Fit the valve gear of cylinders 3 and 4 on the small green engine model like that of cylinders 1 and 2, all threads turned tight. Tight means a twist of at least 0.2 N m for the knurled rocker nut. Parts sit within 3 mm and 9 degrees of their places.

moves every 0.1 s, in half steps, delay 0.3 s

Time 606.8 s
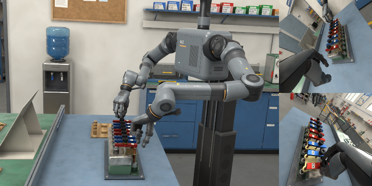C513 R482628685500600502463502407025t516526623i525568625m506568624r487540566e520563790 L506619566487599489566500425013t516474623i525433625m506457574r487460567e611557570

R496496500499412497500
R501496498499422497500
R504498497499456497500
Rm500502501
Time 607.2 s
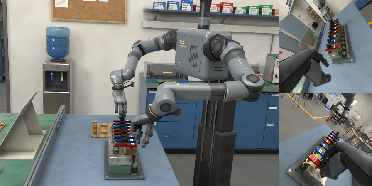C513 R481628685500600501528501404025t517526623i525568625m506567624r487540566e502546785 L506619566487599489566500425013t516474623i525433625m506457574r487460567e611557570

hold
Rm500502501
hold
hold
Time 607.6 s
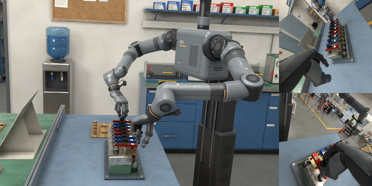C513 R481628685501600500554500416025t517526623i525568625m506567624r487540566e497547780 L506619566488599489566500425013t516474623i525433625m506457574r487460567e611557570

Rm500501500
hold
R500502500
hold
hold
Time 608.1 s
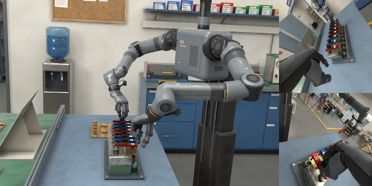C513 R481628685501600500554500416025t517526623i525568625m506568625r487540566e497547780 L506619566487599489566500425013t516474623i525433625m506457574r487460567e611557570

R500502500500502500500t500503500i500496500m500496500
R500502500500504500500t500504500i500495500m500495500
R499502502500506500500i500495500m500495500
R499502502502514501500t500503500i500499500m500496500
R497502501502546501500i500498499m500498499
R497504501502576501500t501507498i500496499m500497498r500500498e538500539
R499502502500586500500t502511497i499494498m500495498r500500497e558526545
